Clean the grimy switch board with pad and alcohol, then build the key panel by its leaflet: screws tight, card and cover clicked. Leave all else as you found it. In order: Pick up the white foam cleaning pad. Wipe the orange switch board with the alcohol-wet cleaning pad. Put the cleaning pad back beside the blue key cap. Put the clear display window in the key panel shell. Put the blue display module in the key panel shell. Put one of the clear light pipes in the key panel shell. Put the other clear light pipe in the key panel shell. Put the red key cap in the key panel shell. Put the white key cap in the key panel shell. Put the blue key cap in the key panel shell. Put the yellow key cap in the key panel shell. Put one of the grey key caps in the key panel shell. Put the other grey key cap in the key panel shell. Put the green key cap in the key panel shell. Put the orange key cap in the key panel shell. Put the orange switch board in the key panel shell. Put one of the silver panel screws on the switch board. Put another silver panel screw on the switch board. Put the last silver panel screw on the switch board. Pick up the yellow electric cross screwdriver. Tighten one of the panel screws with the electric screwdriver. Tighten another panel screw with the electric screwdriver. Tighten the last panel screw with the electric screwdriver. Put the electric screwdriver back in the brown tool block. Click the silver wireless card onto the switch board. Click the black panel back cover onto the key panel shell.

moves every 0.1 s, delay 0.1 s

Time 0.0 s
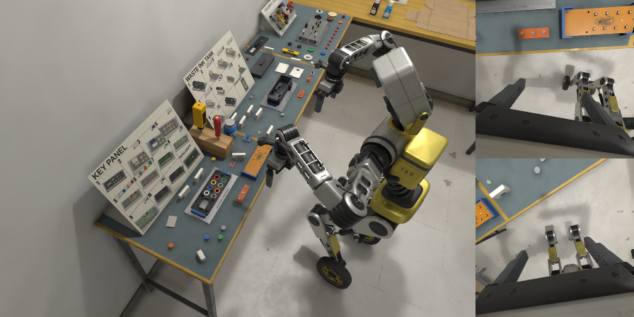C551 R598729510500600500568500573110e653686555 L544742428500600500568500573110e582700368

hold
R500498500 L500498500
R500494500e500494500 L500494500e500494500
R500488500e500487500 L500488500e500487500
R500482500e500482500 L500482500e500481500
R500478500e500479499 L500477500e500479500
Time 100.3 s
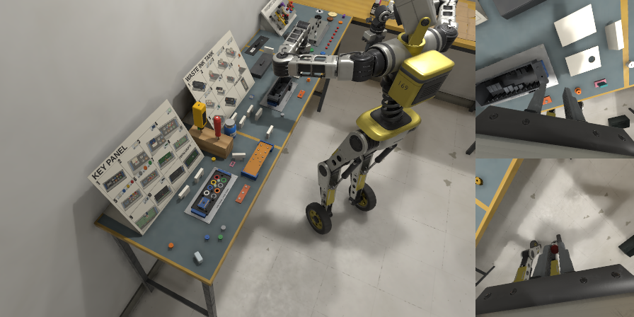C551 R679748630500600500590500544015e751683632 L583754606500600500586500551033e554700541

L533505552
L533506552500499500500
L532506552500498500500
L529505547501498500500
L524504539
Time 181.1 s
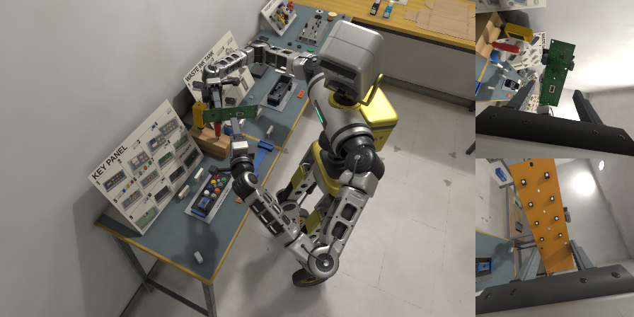C551 R489688449516501401499400499057e527698558 L501688439484500599500400500074e559716340

L495500529500499500500
L496500524
L497500519
L497500516
L498500514
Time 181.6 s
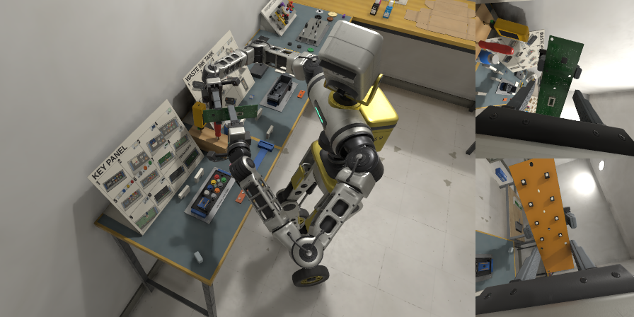C551 R489688449516501401499400499057e527698558 L499688452483500599500400500074e551715346

L498500511
L499500506
hold
hold
L500500499500500500493
hold
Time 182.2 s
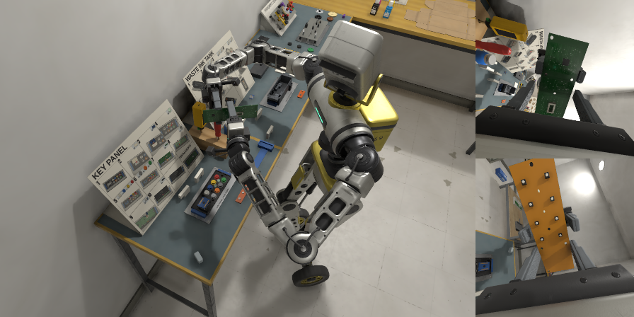C551 R489688449516501401499400499057e527698558 L498688455483500599500400500074e549715347

L500500500500500500493
hold
L500500500500500500493
hold
R501500500499500500500 L500500500
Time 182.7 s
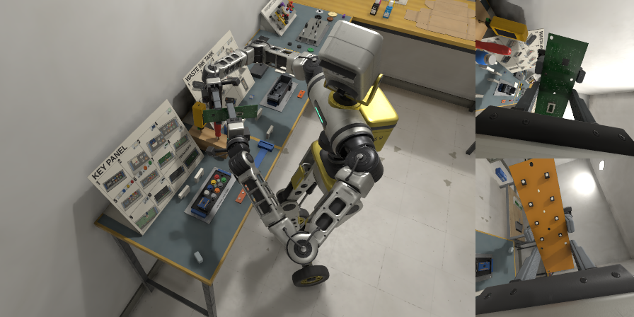C551 R489688449516501401499400499057e527698558 L498688454483500599500400500057e549715347

hold
L500500500500500500493
L500500500501500500504
R500500500
hold
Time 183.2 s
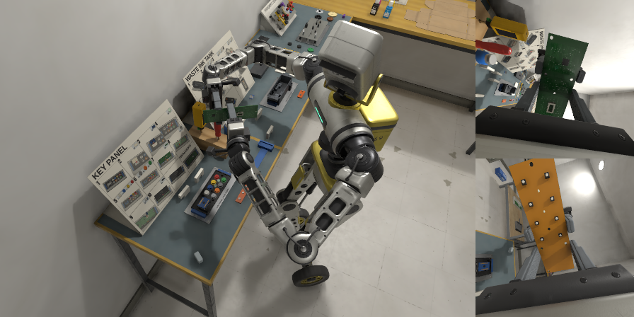C551 R489688449516501401499400499057e527699558 L498688455483500599500400500057e549715347

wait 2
R500500500500500500519
hold
R500500500
R500500500499500500500
R499500503
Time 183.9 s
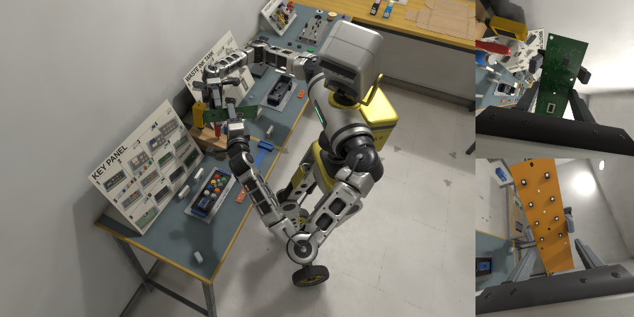C551 R489688449516501401499400499076e527699558 L498688454483499599500400499057e549715347

R499500508
R497500518
R495500528
R494500533
R494500532
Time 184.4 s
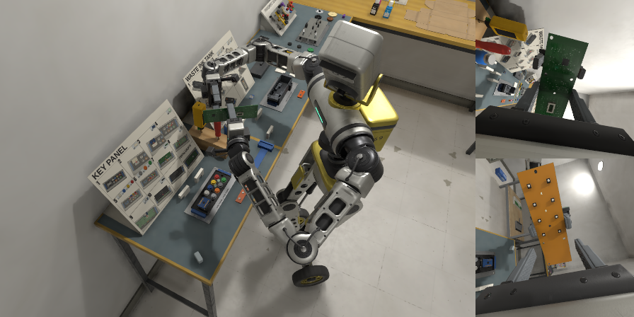C551 R488688457516500401499400500076e530698561 L498688454483499599500400499057e549715347

R496500526
R498500517
R498500509
R499500503
hold
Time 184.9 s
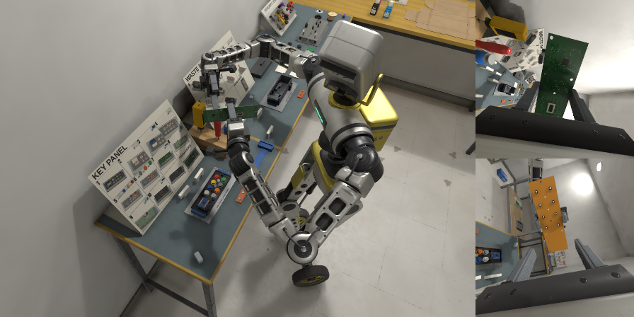C551 R486688469516500401499400500076e535697565 L498688455483499599500400499057e549715347

hold
R501501505502500500500 L499505497496499497500
R502503510506500501500 L499512494492499493500
R505508511515500503500 L501522490486498488500e502472484
R510514509525500504500 L501532485480497484500
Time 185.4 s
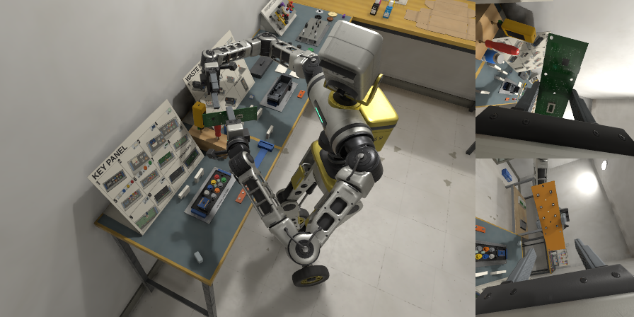C551 R487690472516511402501401489076e537694567 L498694452482513598490401511057e549709343

R513516508532500505500 L501537481477496480500
R513517510534500506500 L502540479475495479500
R513518512534500506500e495479499 L501541478474492480500
R513518513535500506500e492480494 L501540477473490481500
R513516514535500506500e489480491 L501539476473488482500
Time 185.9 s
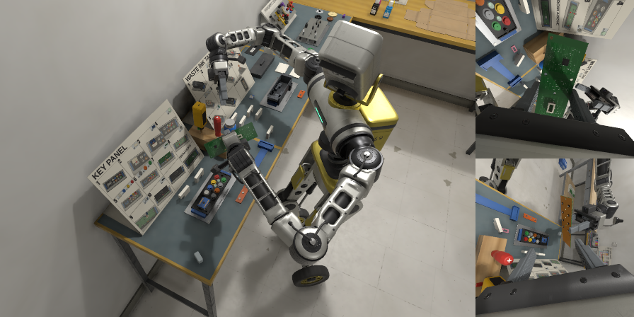C551 R495699478512568428510427433076e536684567 L499715441485561578453426549057e548692340

R512515515534500506500 L502539476473487482500
R512514515534500506500 L502538476474487484500
R512513515534500506500 L502537476473486486500
R511510514530500505500 L502537475473484488500e483484518
R509507512525500504500 L502535476473484490500
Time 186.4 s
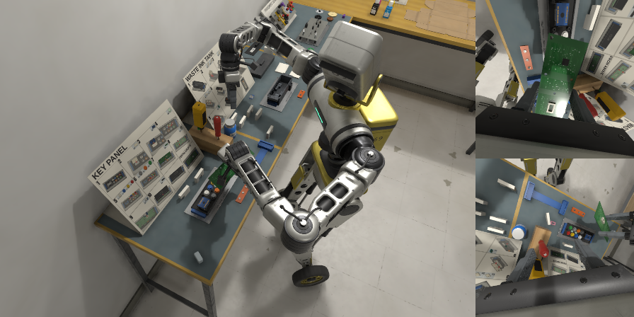C551 R501707486503598481515481403076e528674559 L500736427492594534423472558057e541683346

R507505509518500503500 L502530478476485492500
R504503505511500502500 L502525482480488493500
R502502502 L501516488486492495500
L501509493491495497500
L501504497496497499500
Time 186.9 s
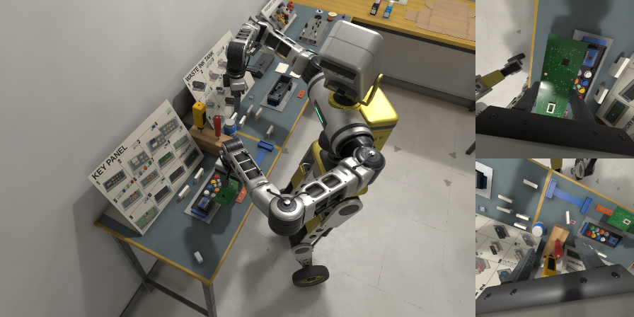C551 R503708488499600500515500401076e524671555 L500748419500600501411499546057e534682355

hold
hold
L500500500
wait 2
L495504502
R500500500501500500500 L489509505
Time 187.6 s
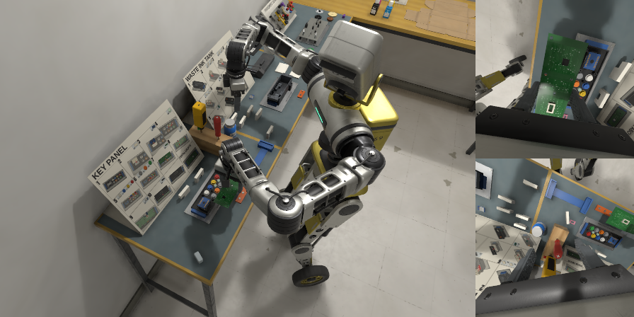C551 R503708488499600500515500401076e524671555 L500748419500600500411500545057e534682355

L481515510499501499500
L473520513
L468524515499500500500
L468525515499500501500e487513531
L474525513e489512529
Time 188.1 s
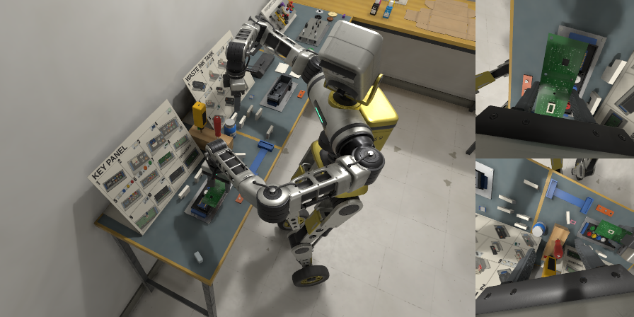C551 R503708488499600501515501401076e524671555 L486760426501600498411502545057e527689370

L481525509
L490521504
L497515501
L500510500
L500507500
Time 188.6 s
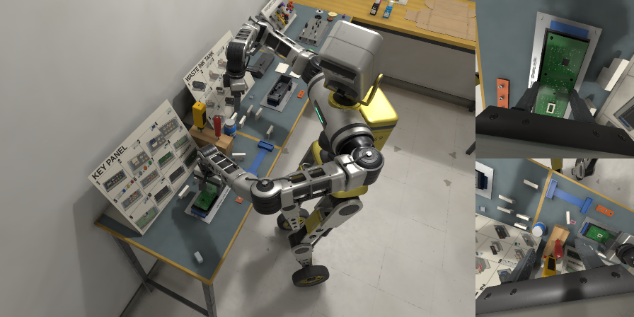C551 R503708488499600501515501401076e524671555 L481770428500600498411501545057e525694376

hold
L500504500499500499500
hold
hold
L500504500499500499511
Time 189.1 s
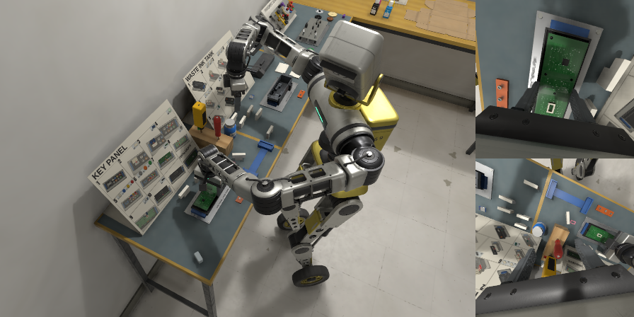C551 R504708488499600501515501401076e524671555 L481770428500600498411501545057e525694376

hold
hold
hold
L499501500
L499495500
L502485500500502500500
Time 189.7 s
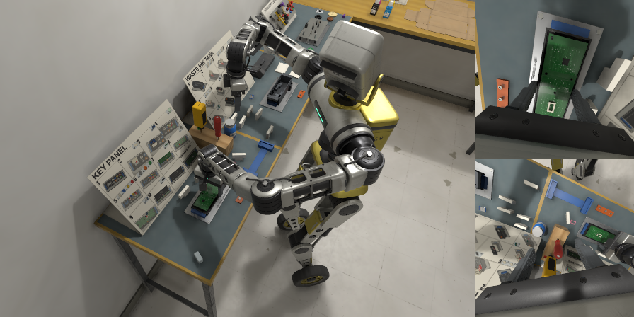C551 R504708488499600501515501401076e524671555 L481769428500600498411501546068e525694376

L508475498500504500500
L520476493501511500500
L538485488501523499500e512485467
L546492486501528499493
L544496486501526500500
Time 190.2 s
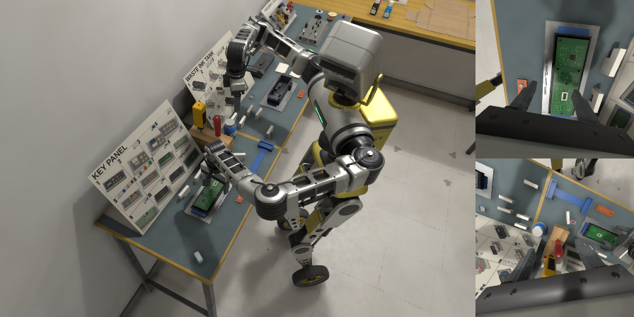C551 R503708488500600500515501401076e524671555 L492760425500600499425501566068e529687363

L534498489501520499493
L522498493501513499500
L512499497500507499493
L505500499
L501500500500501500493
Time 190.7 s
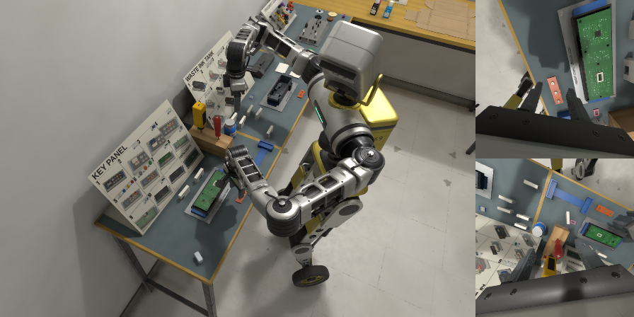C551 R503708488499600500515501401076e524671555 L506758420500600500445500584047e534686356

L500500500
L500500500500500500493
hold
L500501500500500500493
hold
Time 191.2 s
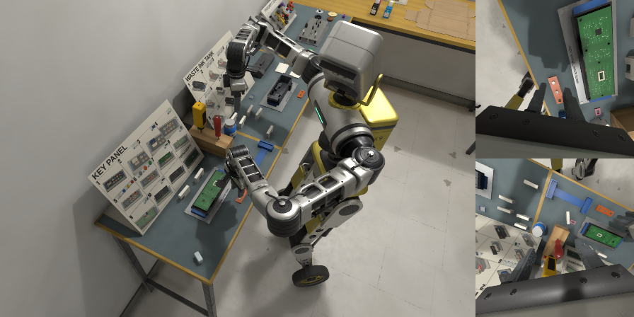C551 R503708488499600501515501401076e524671555 L506758420500600500446500584026e534686356

L500500500500500500494
hold
L502502501
L505508503
L506515504
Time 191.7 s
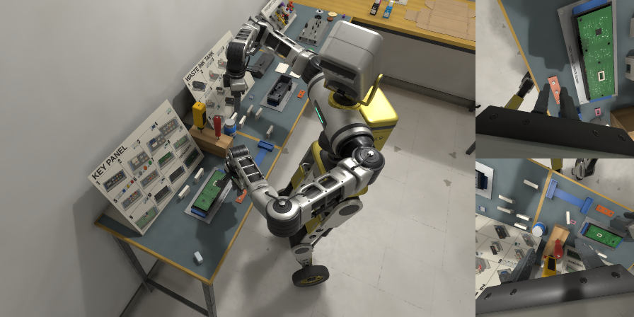C551 R503708488499600501515501401076e524671555 L506759420500600500446500584020e534686356

L505522504
L503525502e497509506
L501524500500499500500e498509505
L500519500
R500500500 L501514500
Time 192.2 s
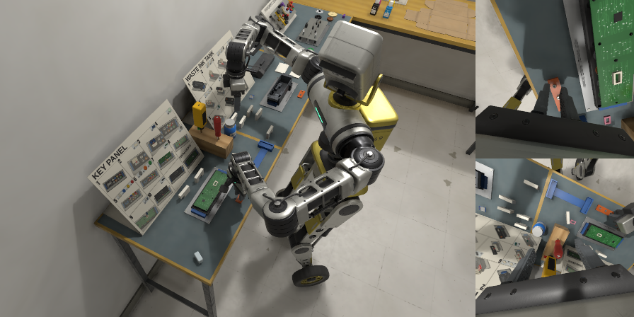C551 R503708488499600501515501401076e524671555 L508771422500600500445500584020e533693358

L501508500
hold
hold
hold
L499500500500500500496
hold
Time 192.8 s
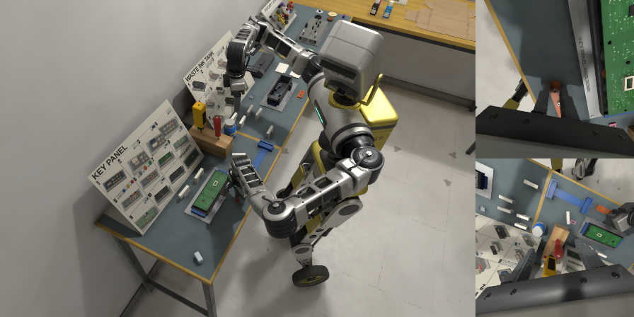C551 R503708488499600501515501401076e524671555 L508774422500600500445500584020e533694358

L500500500
L500500500500500500496
L500500500
L500500500500500500497
hold
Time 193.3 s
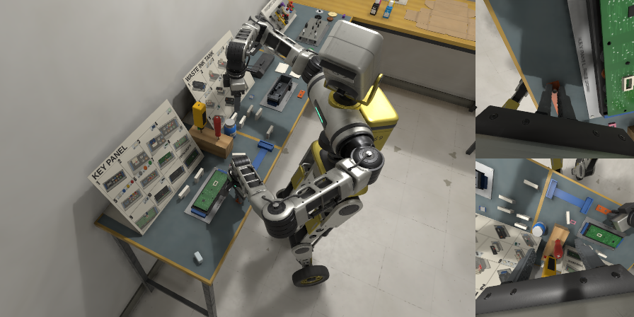C551 R503708488499600501515501401076e524671555 L508774422500600500445500584009e533694359

L500500500500500500497
hold
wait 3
L500493500
L500484500
L498474500
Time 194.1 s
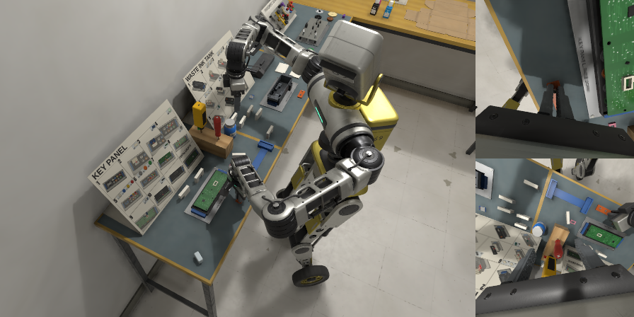C551 R503708488500600501515501401076e524671555 L508773422500600500445500584008e533693358

L494469500
L477473501
L460481502
L448488502e487495523
L444492502e486497528
